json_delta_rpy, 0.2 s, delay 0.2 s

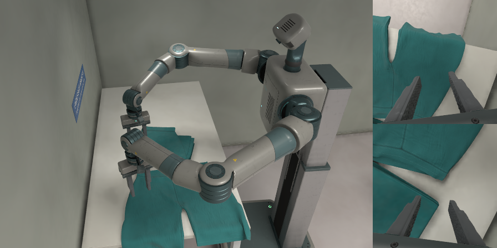R 716 -83 979, 0 0 -100, 97 25 0, 57. L 689 258 1020, -1 -1 -100, 91 42 -1, 57. Base. Camera 564 1141 2007, -5 -80 -60, -100 7 -1

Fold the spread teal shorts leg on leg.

{"right": {"position": {"x": 2.0, "y": 20.7, "z": -15.0}, "rotation": {"roll": -0.2, "pitch": 0.2, "yaw": -0.7}}, "left": {"position": {"x": 21.3, "y": 15.6, "z": -22.1}, "rotation": {"roll": 0.3, "pitch": 0.3, "yaw": -5.3}}}
